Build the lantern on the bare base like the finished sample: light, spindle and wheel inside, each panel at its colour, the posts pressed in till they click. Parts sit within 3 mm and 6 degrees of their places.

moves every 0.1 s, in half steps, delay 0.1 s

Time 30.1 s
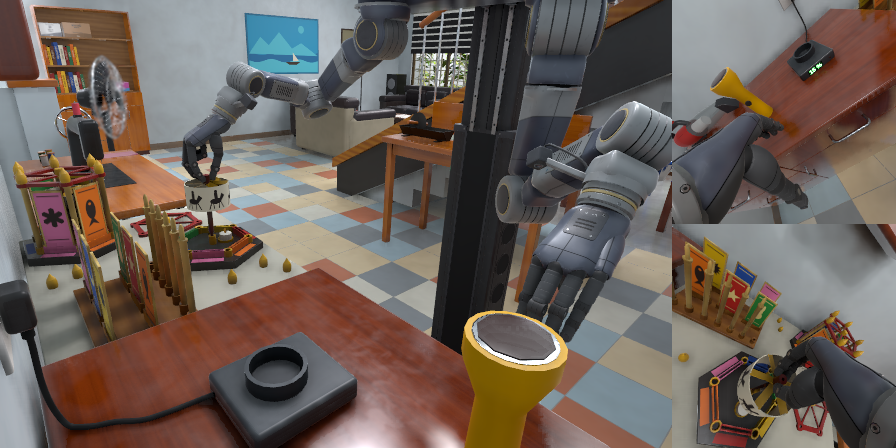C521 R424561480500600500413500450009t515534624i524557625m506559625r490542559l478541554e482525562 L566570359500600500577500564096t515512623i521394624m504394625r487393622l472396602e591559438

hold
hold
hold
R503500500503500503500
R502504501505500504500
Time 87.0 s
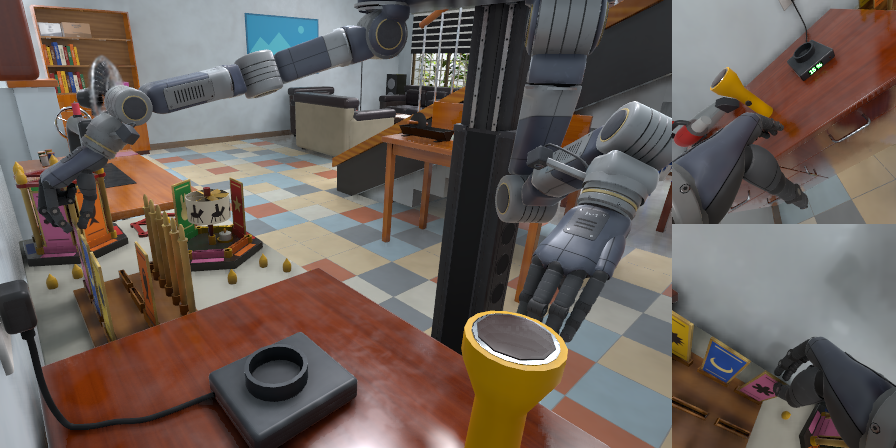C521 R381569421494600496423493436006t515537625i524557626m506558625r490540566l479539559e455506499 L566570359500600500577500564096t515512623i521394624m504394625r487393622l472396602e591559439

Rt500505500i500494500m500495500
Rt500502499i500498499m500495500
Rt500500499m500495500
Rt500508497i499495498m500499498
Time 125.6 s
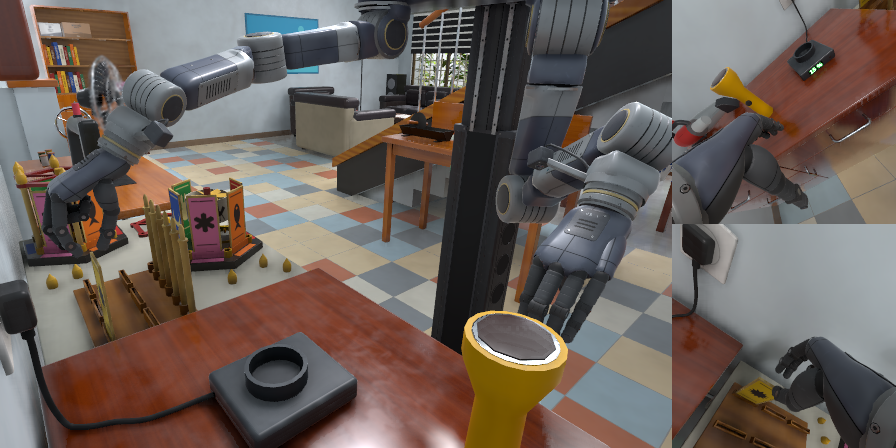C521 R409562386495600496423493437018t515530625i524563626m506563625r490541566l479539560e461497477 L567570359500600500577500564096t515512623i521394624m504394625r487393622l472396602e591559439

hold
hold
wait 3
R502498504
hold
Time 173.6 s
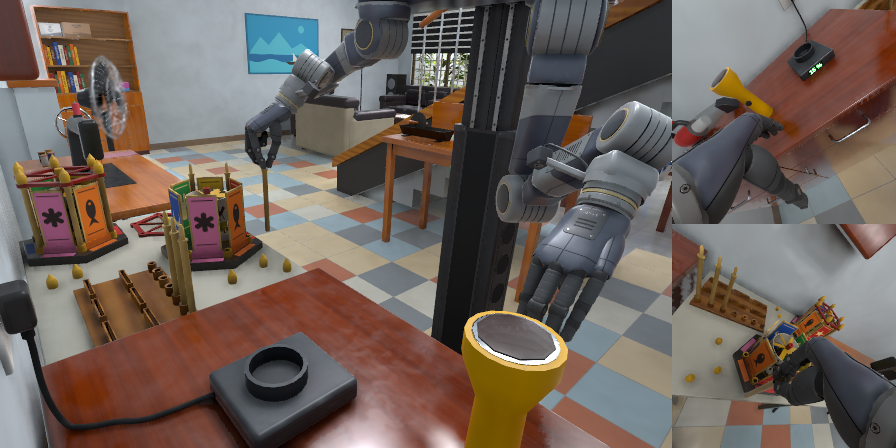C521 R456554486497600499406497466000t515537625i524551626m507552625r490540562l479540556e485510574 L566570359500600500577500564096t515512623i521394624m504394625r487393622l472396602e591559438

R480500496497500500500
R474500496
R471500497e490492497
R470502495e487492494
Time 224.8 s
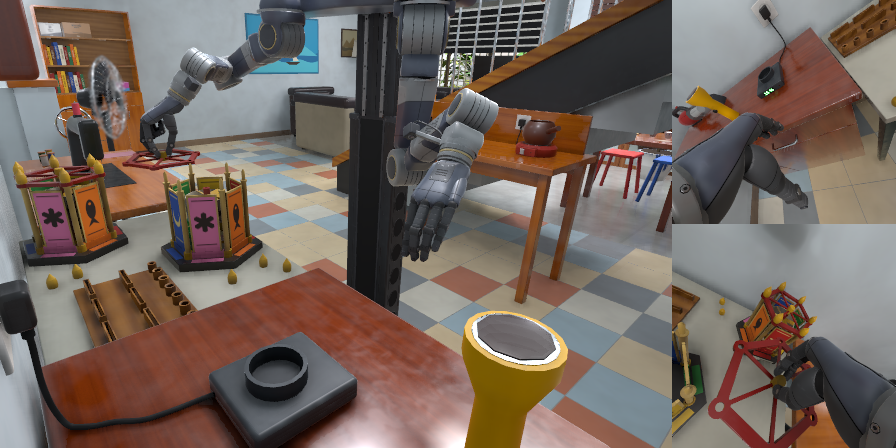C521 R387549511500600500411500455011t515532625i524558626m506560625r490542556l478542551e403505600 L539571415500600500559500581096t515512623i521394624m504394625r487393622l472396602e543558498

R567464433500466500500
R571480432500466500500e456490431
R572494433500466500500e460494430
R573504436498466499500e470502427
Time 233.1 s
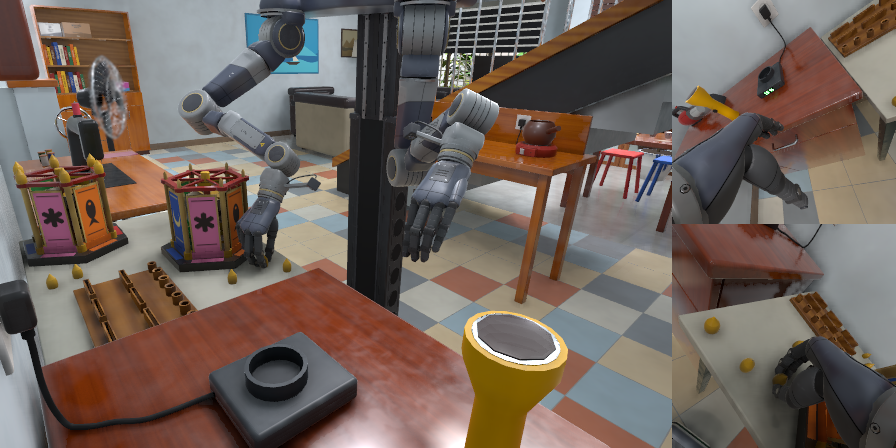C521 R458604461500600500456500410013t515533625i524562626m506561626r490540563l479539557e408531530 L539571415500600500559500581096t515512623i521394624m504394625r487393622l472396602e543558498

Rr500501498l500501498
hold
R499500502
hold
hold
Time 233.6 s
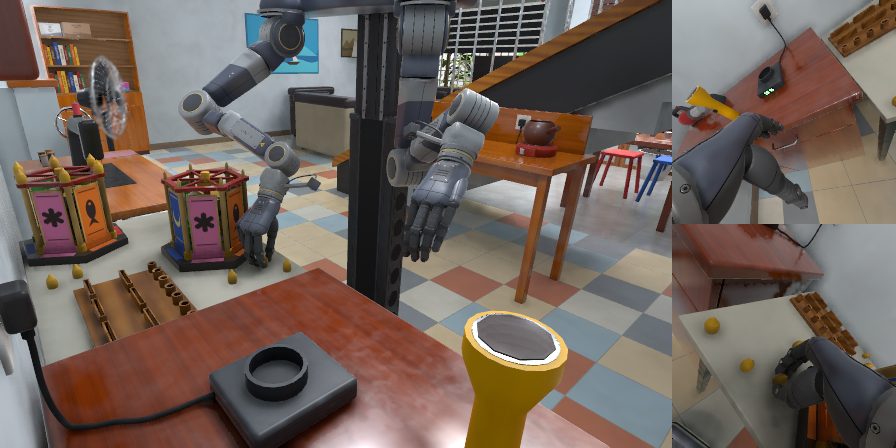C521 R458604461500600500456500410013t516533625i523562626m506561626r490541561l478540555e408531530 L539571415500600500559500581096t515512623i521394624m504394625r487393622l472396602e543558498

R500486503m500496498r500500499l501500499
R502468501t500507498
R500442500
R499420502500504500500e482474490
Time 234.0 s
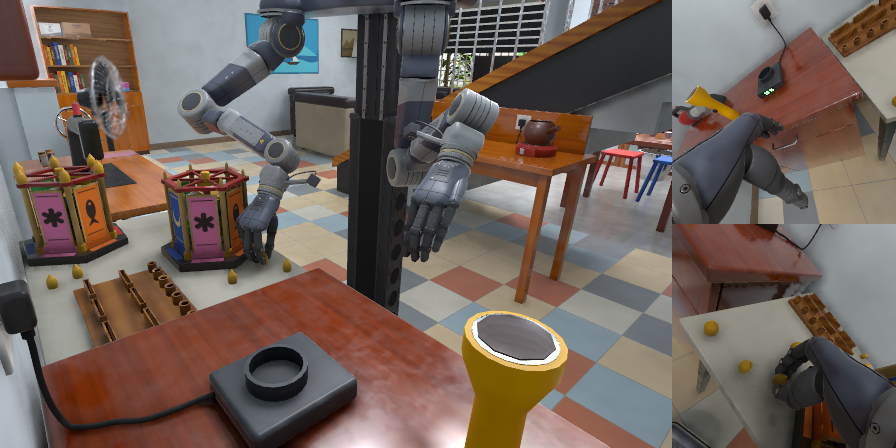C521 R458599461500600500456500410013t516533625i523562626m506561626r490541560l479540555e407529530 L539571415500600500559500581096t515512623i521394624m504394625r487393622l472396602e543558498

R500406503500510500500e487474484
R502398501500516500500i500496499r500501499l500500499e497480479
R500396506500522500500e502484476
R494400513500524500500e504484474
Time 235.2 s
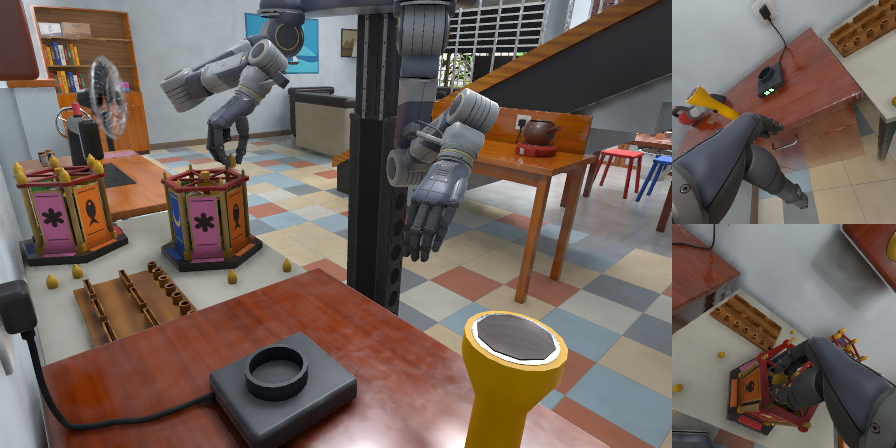C521 R435549480500600500419500442013t516533625i524561626m506561626r490542559l479540554e392510541 L539570415500600500559500581096t515512623i521394624m504394625r487393622l472396602e543558498

R417500555500524500500e464430595
R422504552502522501500e481462597
R433506545502516501500e495480590
R446506536500508500500e504486579
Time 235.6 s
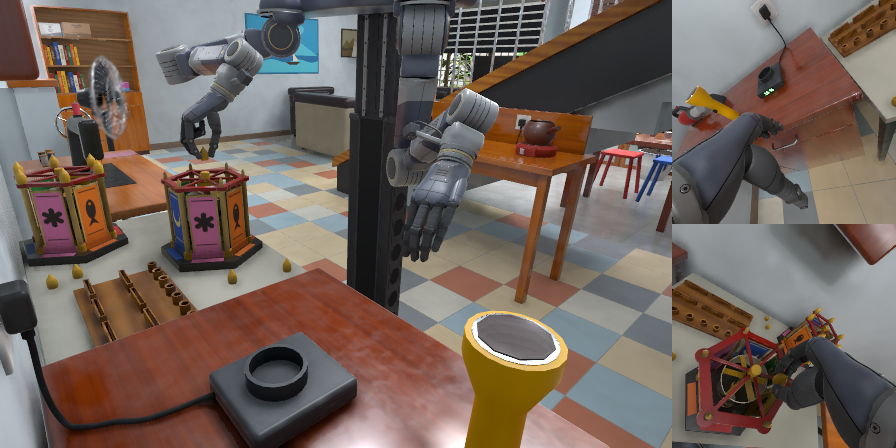C521 R417549492500600500410500457013t516533625i524561626m506561626r490542559l479540554e387500562 L539571415500600500559500581096t515512623i521394624m504394625r487393622l472396602e543558498

R464506524e506490558
R479506516
R491502508
hold
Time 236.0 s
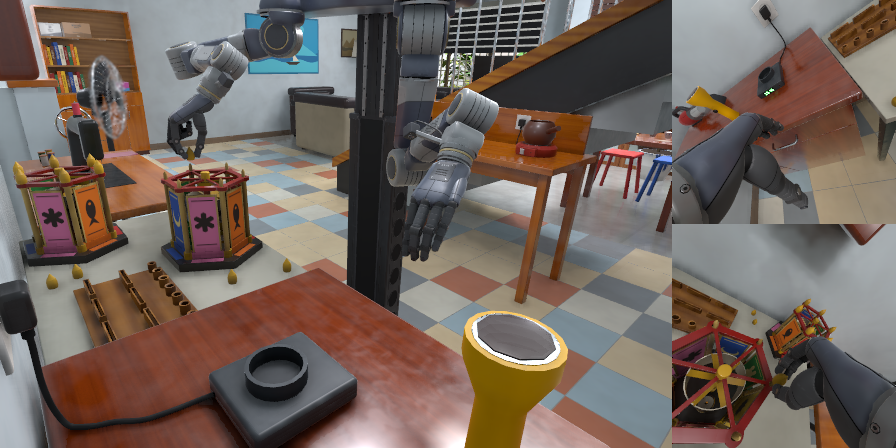C521 R409551496500600500409500459013t516533625i524561626m506561626r490542559l479540554e388498572 L539570415500600500559500581096t515512623i521394624m504394625r487393622l472396602e543558498

hold
hold
R502500501500502500500
hold
hold
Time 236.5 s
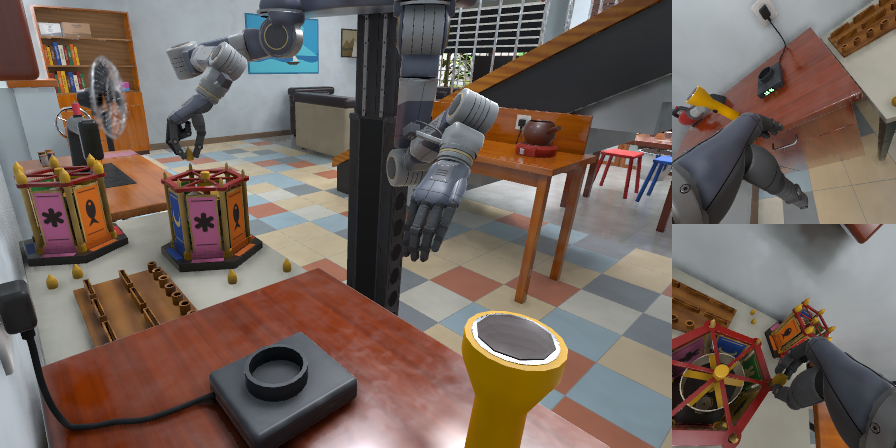C521 R409551496500600500408500460013t516533625i524561626m506561626r490542559l479540554e388499571 L539570415500600500559500581096t515512623i521394624m504394625r487393622l472396602e543558498

hold
R504504501
R503508503
R502508501
R502508501
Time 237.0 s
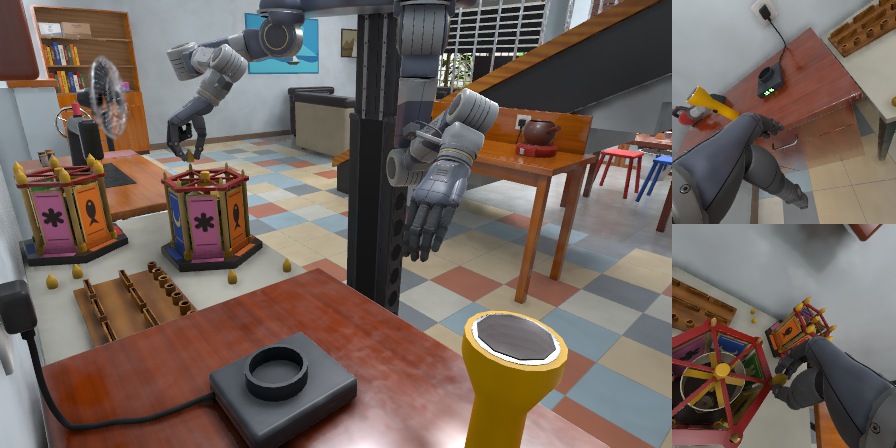C521 R409552497500600500408500460013t516533625i524561626m506561626r490542559l479540554e388499571 L539570415500600500559500581096t515512623i521394624m504394625r487393622l472396602e543558498

R502512501
R502514501
R502516501
R502516501
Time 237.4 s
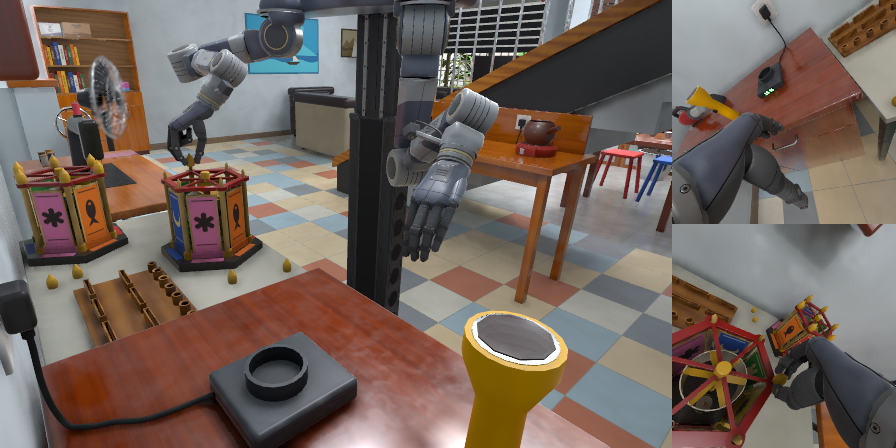C521 R409555497500600500409500460013t515533625i524561626m506561626r490542559l479540554e388501572 L539570415500600500559500581096t515512623i521394624m504394625r487393622l472396602e543558498

hold
hold
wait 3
R502502501t500503499i499498499m500498499
Rt500501500i500499500m500499500
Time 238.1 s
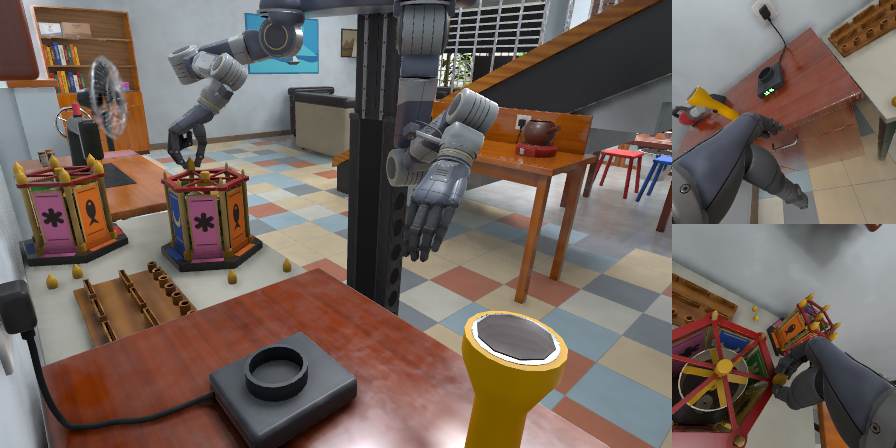C521 R409557496500600500409500460013t515533625i524561626m506561626r490542559l479540554e389502572 L539570415500600500559500581096t515512623i521394624m504394625r487393622l472396602e543558498

Rt500499500i500502500m500502500
Rt500497500i500503500m500503500
Rt500496500i500504500m500504500
Rt500494500i500506500m500506500r500499502l500500501
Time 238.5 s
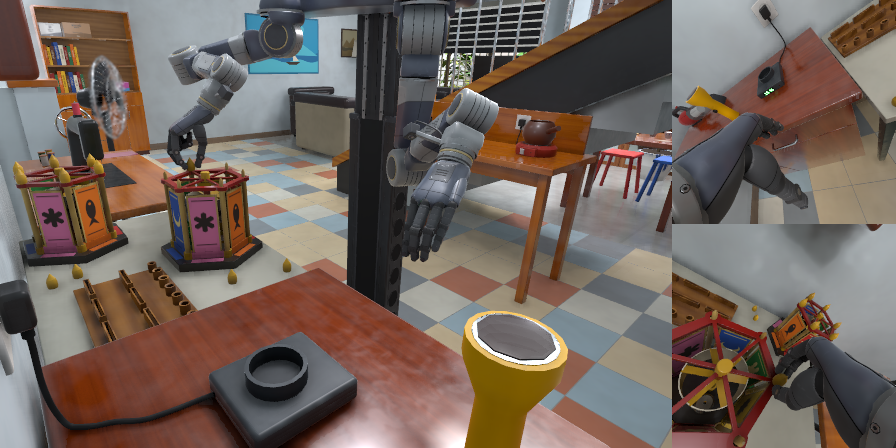C521 R409557497500600500409500460018t515531625i524563625m506563626r490542559l479540554e389502572 L539570415500600500559500581096t515512623i521394624m504394625r487393622l472396602e543558498

Rr500500502l500499502
R502500501r499500503l501498503
R502498501r499500503l501498503
R502488501
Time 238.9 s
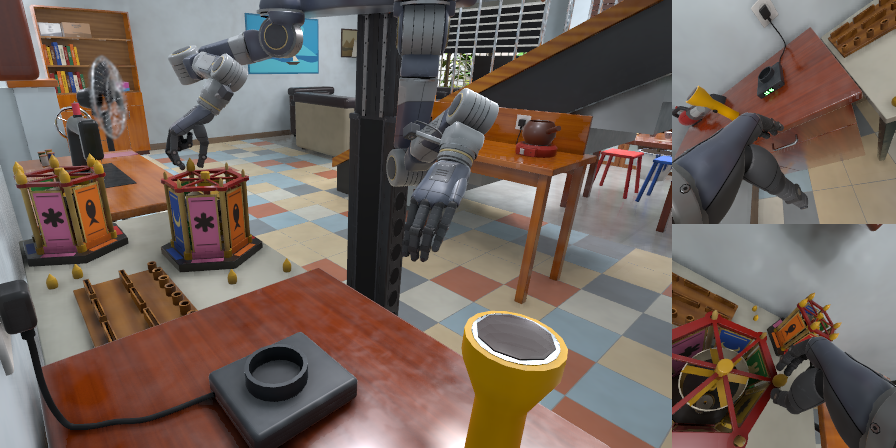C521 R409557496500600500409500460028t515526625i524568626m506568626r490542562l479539556e389502572 L539570415500600500559500581096t515512623i521394624m504394625r487393622l472396602e543558498

R502474501r500500502l500500502e495484496
R503462500r500500502e494480492
R505452494t500498500i500501500m500501500e493482484
R512450473500498500500r500499501l500501501e491484455
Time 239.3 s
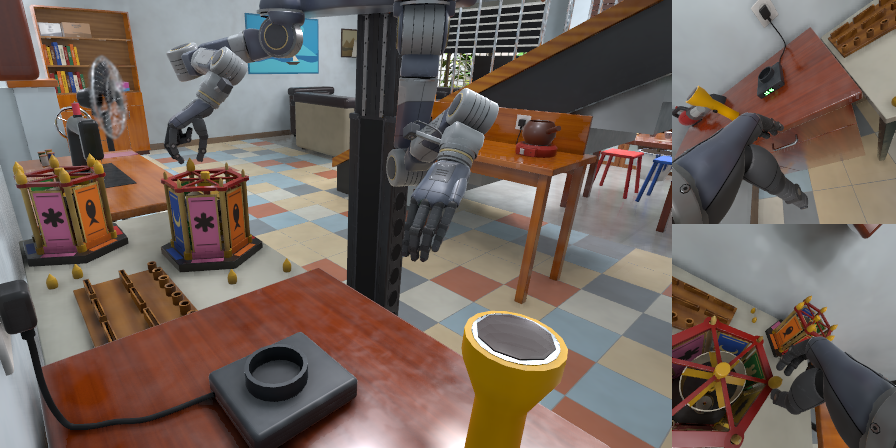C521 R409551496500600500408500460028t515525625i524569626m506569626r490541565l479538559e387498570 L539571415500600500559500581096t515512623i521394624m504394625r487393622l472396602e543558498

R521456450r500499501e488488424
R529466428501496498500e493494400
R537478413504494495500e502498389
R540494406502494494500e512500390
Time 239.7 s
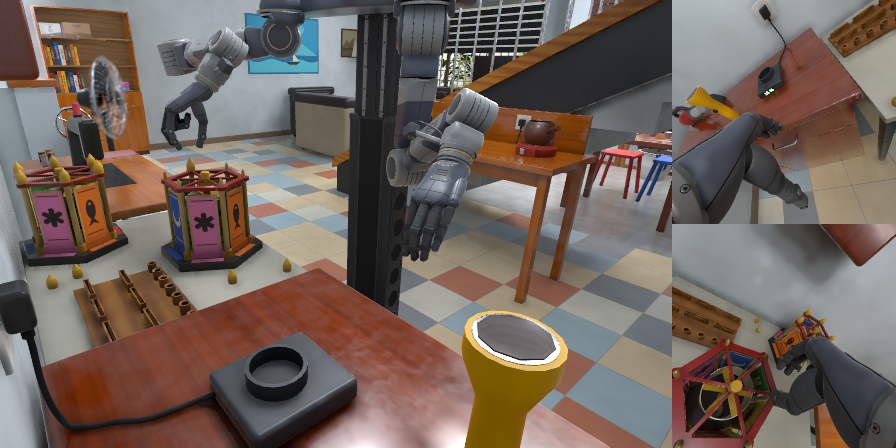C521 R414542483501600501410501457031t515524625i524570626m506570626r490540566l478539559e386496549 L539570415500600500559500581096t515512623i521394624m504394625r487393622l472396602e543558498

R540510406501494496500e519506401
R541524411501494496500e525512411
R541536417502492494500e530514421
R541550424502492494500e533518431
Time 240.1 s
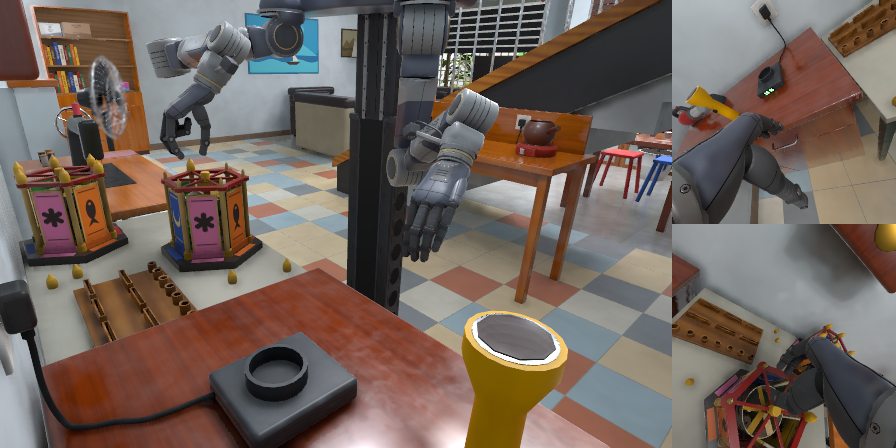C521 R422544465505600503411506454031t515524625i524570626m506570626r490540566l479539559e390497533 L539570415500600500559500581096t515512623i521394624m504394625r487393622l472396602e543558498

R541562430501494496500
R540572440501494496500
R539580451501494496500
R535586462501494496500e534536469
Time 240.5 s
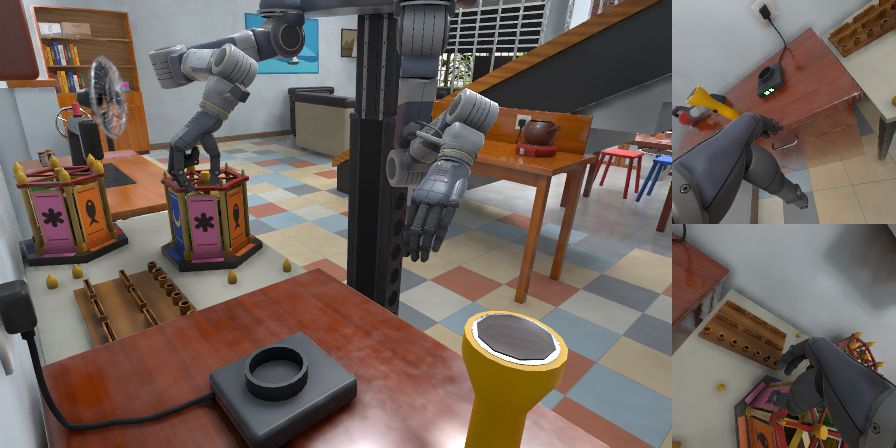C521 R433560447509599506415511449031t515523625i524570626m506570626r490540566l479539559e400506516 L539571415500600500559500581096t515512623i521394624m504394625r487393622l472396602e543558498

R536590470501492496500e533532473
R535592480501494496500
R532592487500496497500
R527580496
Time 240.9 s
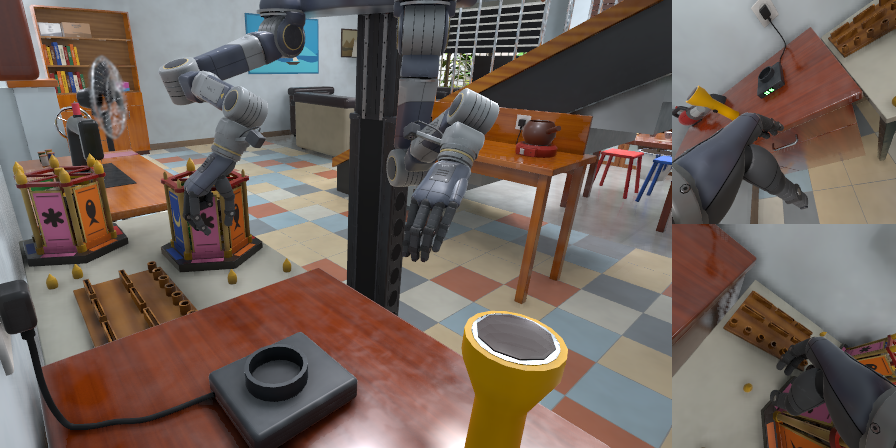C521 R441580441512599509418515445031t515523625i524570626m506570626r490540566l479539559e408514511 L539571415500600500559500581096t515512623i521394624m504394625r487393622l472396602e543558498

R520566501498500499500e524526494
R513546503
R506526505
R502512504
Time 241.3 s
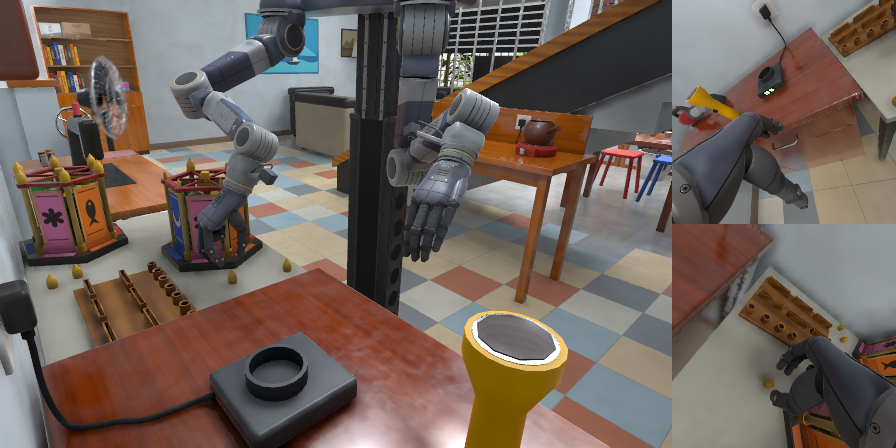C521 R445594441513599509418515445031t515523625i524570626m506570626r490540566l479539559e412519511 L539571415500600500559500581096t515512623i521394624m504394625r487393622l472396602e543558498

R500502503
hold
hold
hold
R502512501
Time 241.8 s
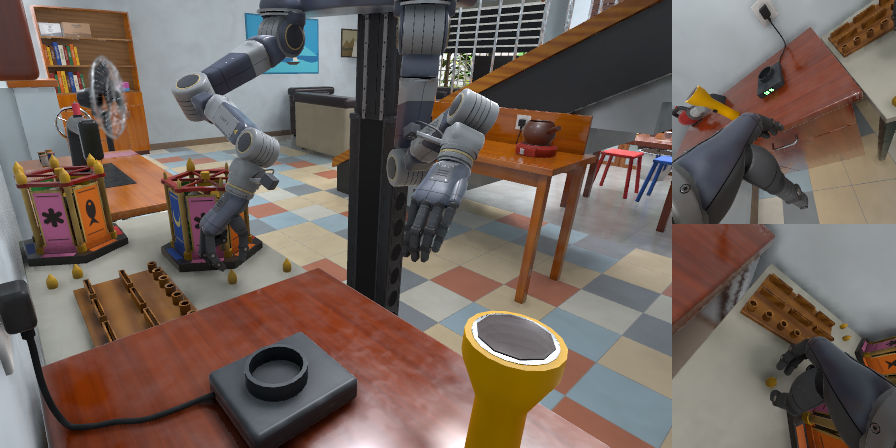C521 R445595441513599509418515445031t515523625i524570626m506570626r490540566l479539559e412519511 L539571415500600500559500581096t515512623i521394624m504394625r487393622l472396602e543558498

R503526503t500506500i500495500m500495500
R503534503i500494500m500494500
R500536503t500506500i500494500m500494500
R499528502t500506500i499494500m500494500
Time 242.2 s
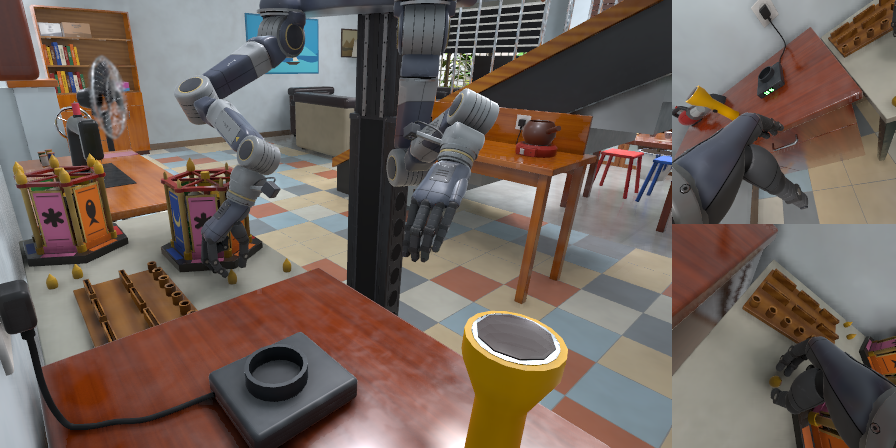C521 R445600441513599509418515445024t515527625i524566626m506566626r490540566l479539559e414521511 L539571415500600500559500581096t515512623i521394624m504394625r487393622l472396602e543558498

R500516503t500505500i499494500m500494500
R502508501t500505500i500494500m500494500
Rt500500499i500494499m500499499
R500500503t500501499i500496500
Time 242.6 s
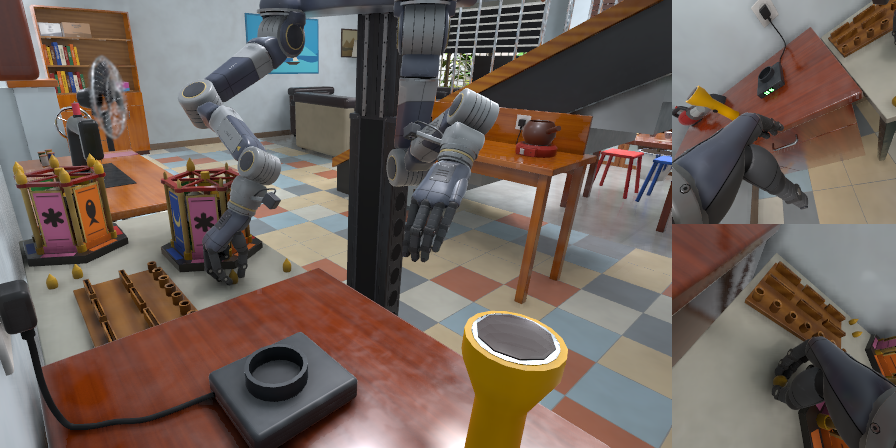C521 R445604441513599509418515445014t515531625i524559626m506561627r490540566l479539559e416524511 L539571415500600500559500581096t515512623i521394624m504394625r487393622l472396602e543558498

Rt500508498i499498499m500496498
Rt501510498r500500497l500500498
hold
R499496502t501507498r500500497l501500497
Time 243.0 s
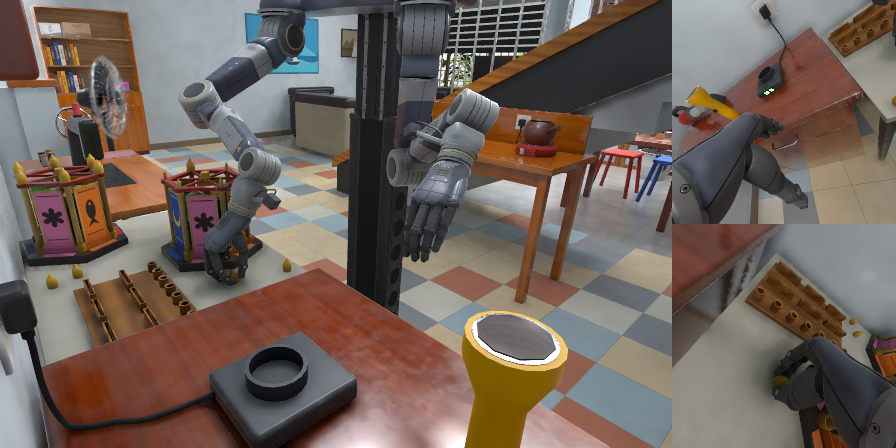C521 R445604441513599509418515445013t515531625i524558626m506560626r490540564l478539558e416524511 L539571415500600500559500581096t515512623i521394624m504394625r487393622l472396602e543558498

R499486502i500497499r500501498e494488495
R500472500500498500500r500501498l501501498
R502452501500490500500
R502438504499484502500
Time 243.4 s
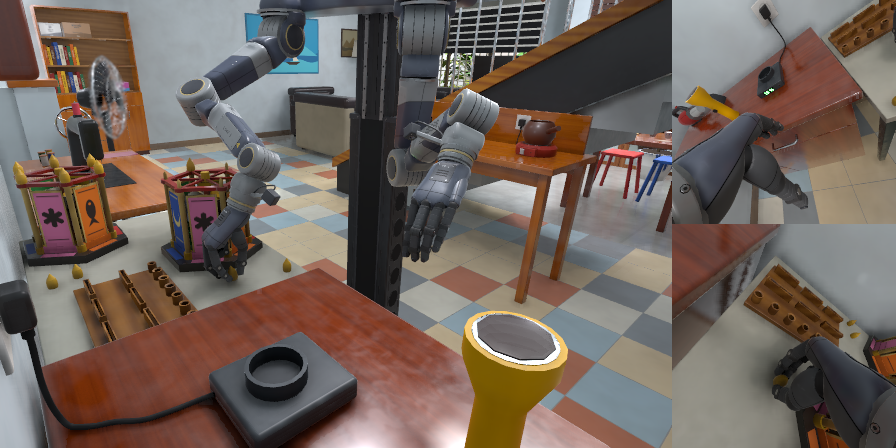C521 R445600441513599509419515444013t516532625i524558626m506561626r490541562l479540556e413520511 L539571415500600500559500581096t515512623i521394624m504394625r487393622l472396602e543558498

R502436507499476502500e469468508
R504440508499470502500e468466510
R506446515499466502500e467466514
R509450521499464502500
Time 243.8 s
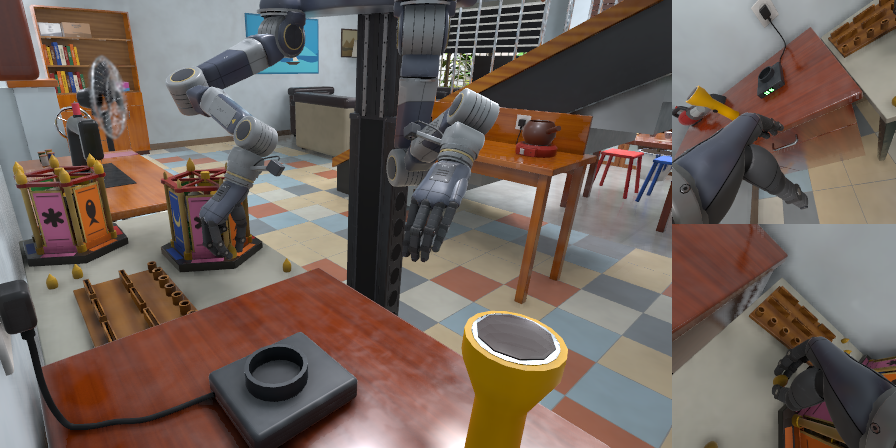C521 R446586442509599510431513428013t516532625i524558626m506561626r490541561l479540555e406513514 L539571415500600500559500581096t515512623i521394624m504394625r487393622l472396602e543558498

R510450522499464502500
R509450523499464502500
R506450526497464500500e467462527
R507452529497464500500
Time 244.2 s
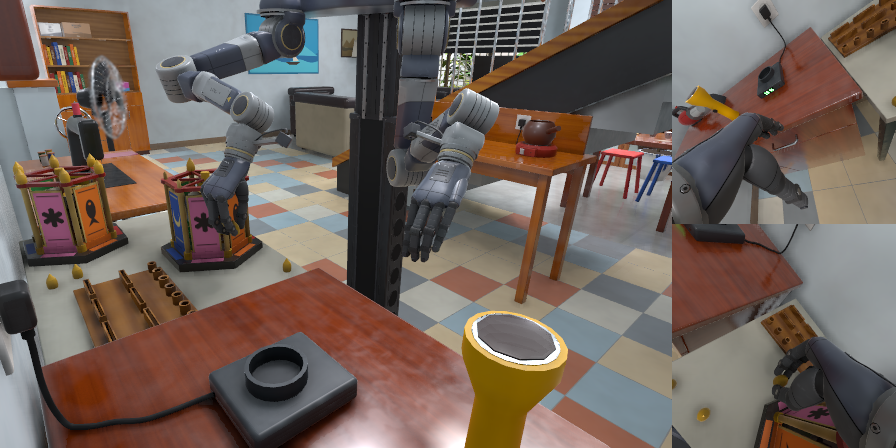C521 R447575447505599510454511412013t516532625i524558626m506561626r490541561l479540555e399506519 L539571415500600500559500581096t515512623i521394624m504394625r487393622l472396602e543558498

R507452529497464500500
R504452529497464500500
R501454533497464500500
R502456535497464500500
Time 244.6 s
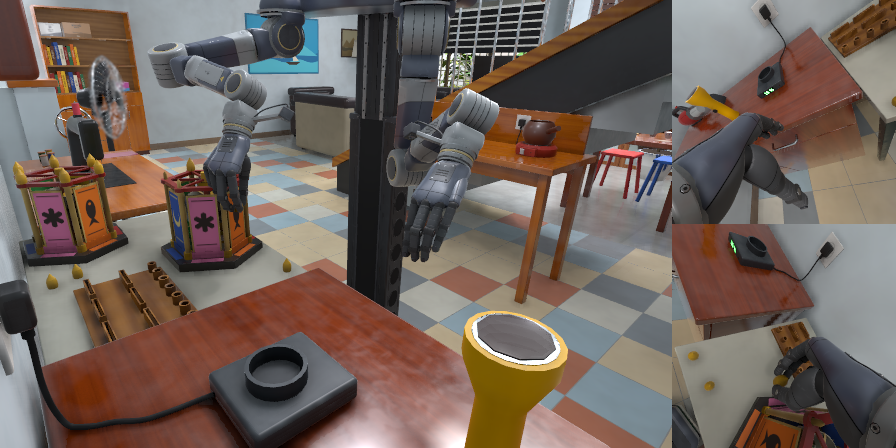C521 R448565453502600509480509402013t516532625i524558626m506561626r490541561l479540555e392499527 L539571415500600500559500581096t515512623i521394624m504394625r487393622l472396602e543558498

R500458537497464500500e475460545
R496460539497464500500e477458549
R494464542498466499500e478460557
R491466545498466499500e482460558 Le500500500
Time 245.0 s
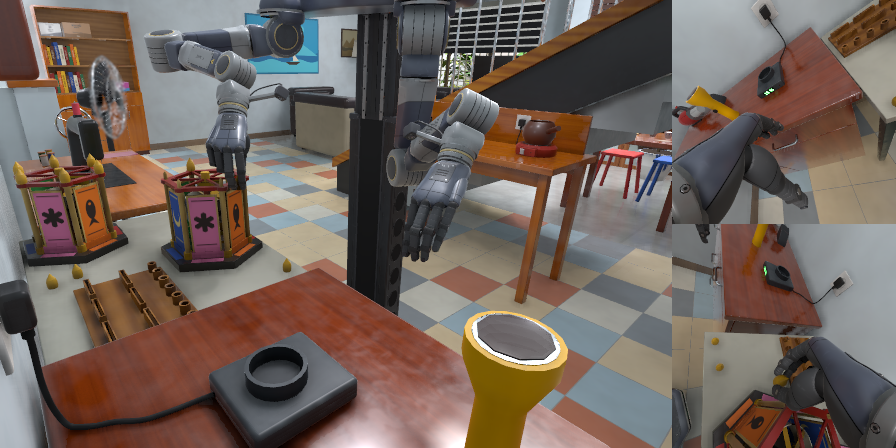C521 R448556461499600506508507401013t516532625i524558626m506561626r490541561l479540555e387490538 L539571415500600500559500581096t515512623i521394624m504394625r487393622l472396602e543558498

R488470548497464500500e484462565
R487476549498464499500t500507499i499496499r500500499l500500499e487468568
R483480548498464499500e494470569 Le501500498
R481486550498462499500t500508498m500495498r500500498
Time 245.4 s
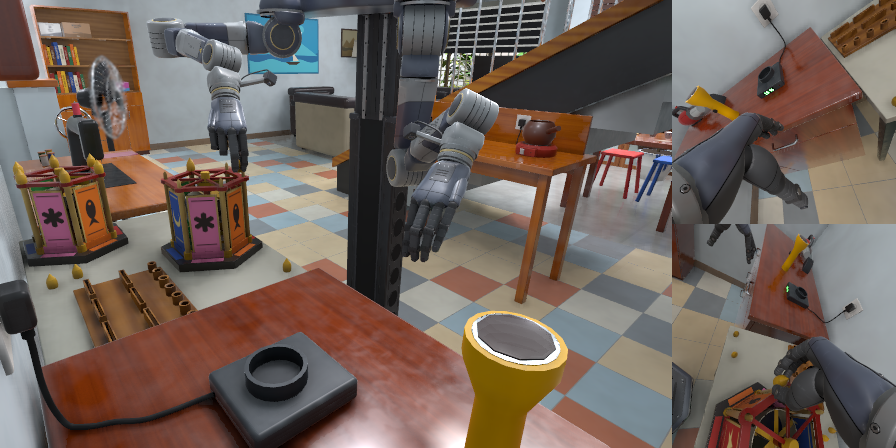C521 R445549471498600505535505406013t515532625i524558626m506560626r490541561l479540555e385482553 L539571415500600500559500581096t515512623i521394624m504394625r487393622l472396602e543558498

R480492551498464499500r500501499l500500499
R477494552498464499500t500508498
R477496552498462499500t500507499
R476500550497462497500t500507498
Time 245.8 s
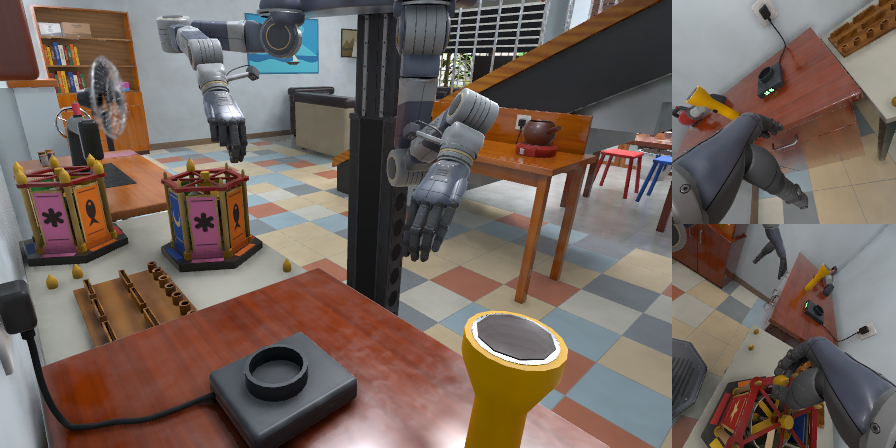C521 R440548482498600502559503419013t515532625i524558626m506560626r490542560l478540554e386483569 L539570415500600500559500581096t515512623i521394624m504394625r487393622l472396602e543558498

R476504550497466497500t500508498
R476506553498468499500e515522550
R477508552500476500500e515512550
R478508547500484500500r500500499e518514544
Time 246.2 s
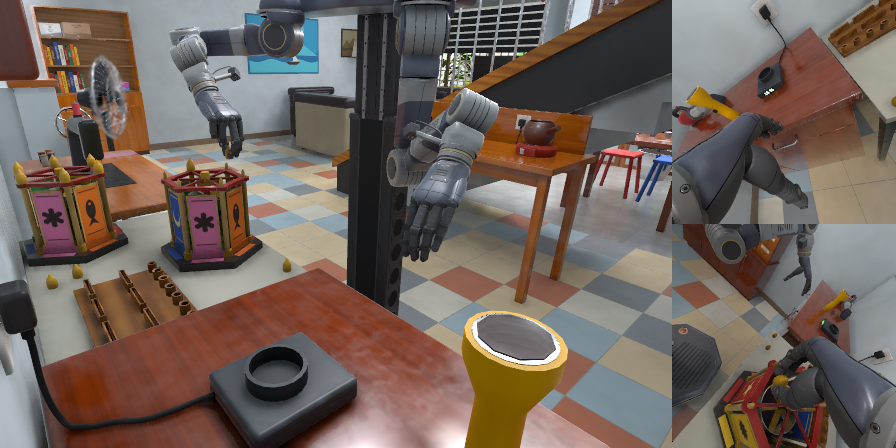C521 R434549494500600500577500437013t515532625i524558626m506560626r490542560l478540554e389489582 L539571415500600500559500581096t515512623i521394624m504394625r487393622l472396602e543558498

R485508537500490500500e515512531
R491508523e510506519
Re504500508
hold
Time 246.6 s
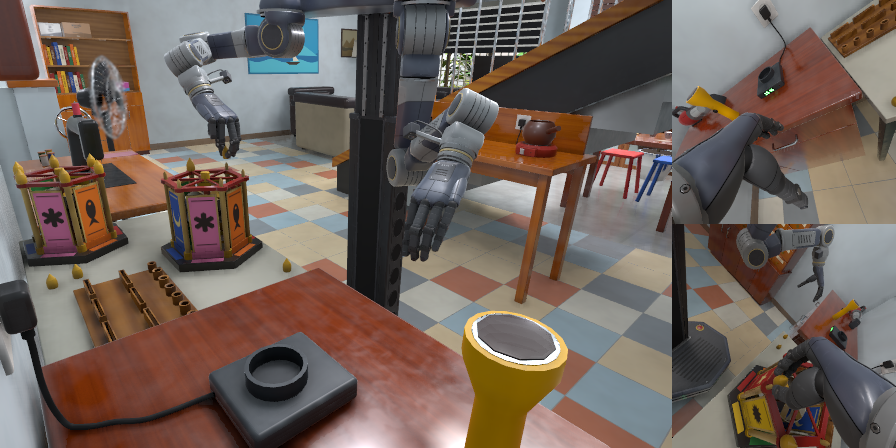C521 R431550500500600500581500441013t515532625i524558626m506560626r490542559l478540554e392490588 L539570415500600500559500581096t515512623i521394624m504394625r487393622l472396602e543558498

R502500501
hold
hold
R500504500
R499510502
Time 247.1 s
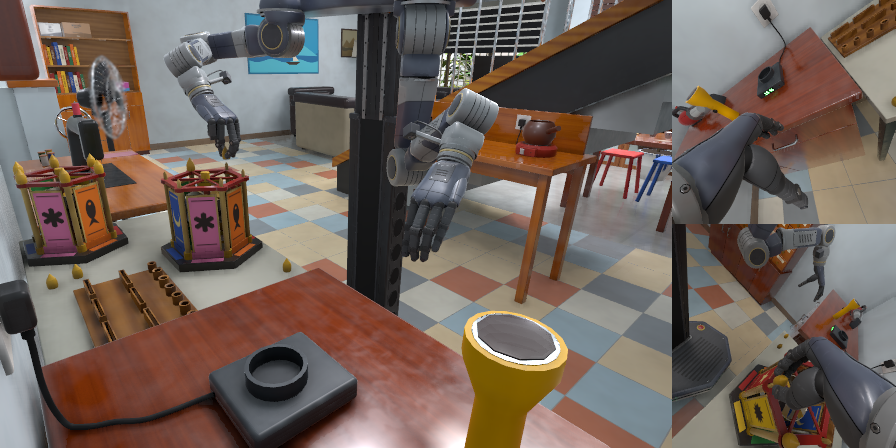C521 R431551501500600500581500441013t515532625i524558626m506560626r490542559l478540554e392491588 L539570415500600500559500581096t515512623i521394624m504394625r487393622l472396602e543558498

R499510502
R500510500
R502512501
R503514503
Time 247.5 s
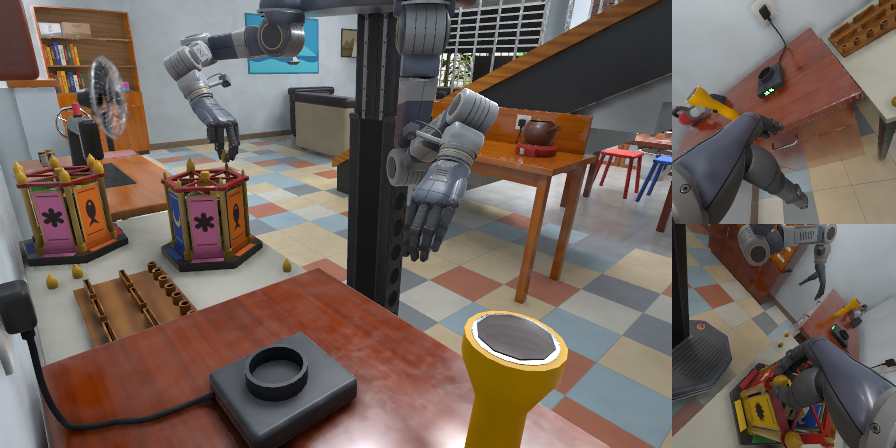C521 R430553500500600500581500441013t515532625i524558626m506560626r490542559l478540554e392492588 L539570415500600500559500581096t515512623i521394624m504394625r487393622l472396602e543558498

R502516501
R502514501
R502508501
hold
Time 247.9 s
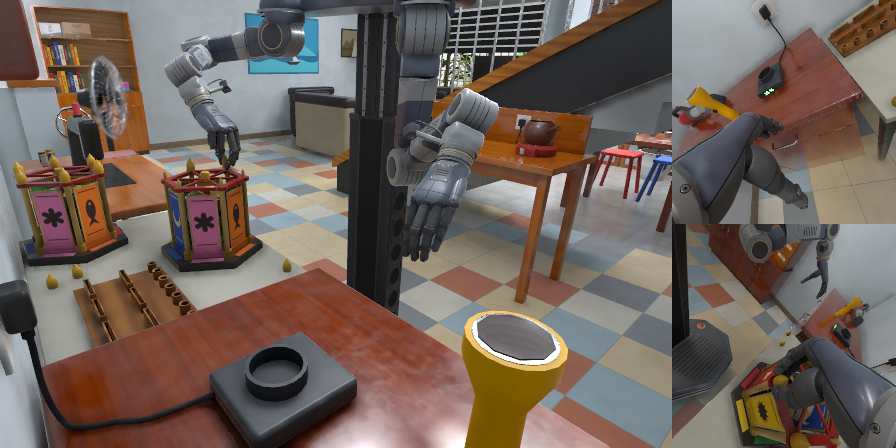C521 R430557501500600500581500441013t515532625i524558626m506560626r490542559l478540554e392494588 L539570415500600500559500581096t515512623i521394624m504394625r487393622l472396602e543558498

R503500500
Rt501508498m500496499
Rt501507498r500500501
hold
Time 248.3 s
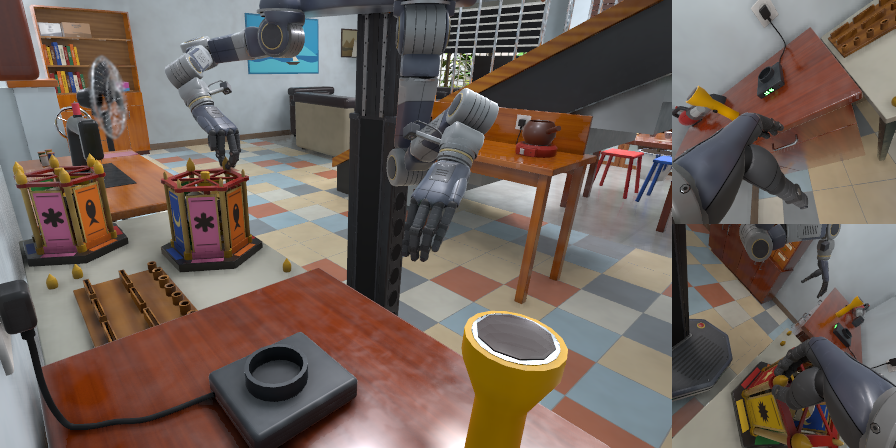C521 R430557500500600500581500441013t515532625i524558626m506560626r490542559l478540554e392494588 L539570415500600500559500581096t515512623i521394624m504394625r487393622l472396602e543558498

Rl501500501
hold
Rt500505499i499498499m500497499l500500501
R502500501t500502500i500499500m500499500l500500499
R502502501t500499500i500501500m500501500
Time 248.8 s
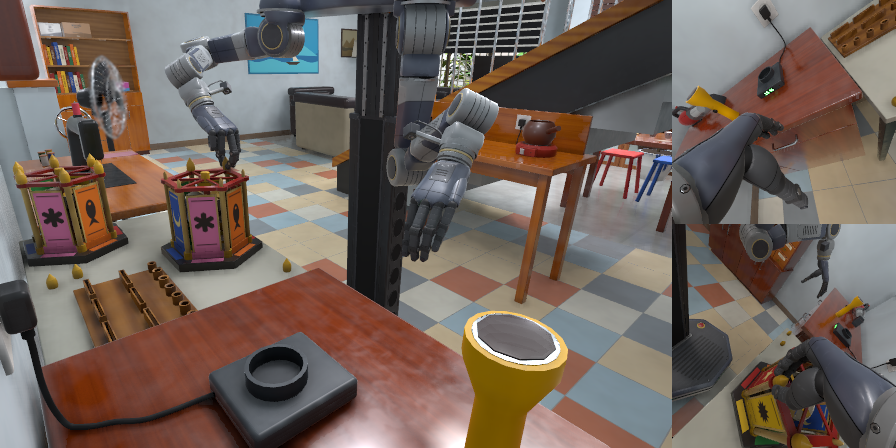C521 R430557500500600500581500441013t516531625i524558626m506560626r490542560l479540555e392494588 L539570415500600500559500581096t515512623i521394624m504394625r487393622l472396602e543558498

Rt500498500i500502500m500502500
Rt500497500i500504500m500504500
Rt500496500i500505500m500505500
Rt500495499i500509500m500507499r500500502l500500502
